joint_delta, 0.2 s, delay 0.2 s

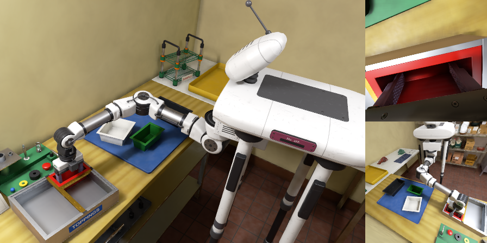R joints 7 99 -100 78 -80 83 86, 761 309 43, 1 -1 -100, -30 -95 0, 86. Torso joints 639. Base. Camera 70 1000 1039, 25 -77 -58, -92 -38 11

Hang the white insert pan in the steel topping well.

R508550538494540549494497
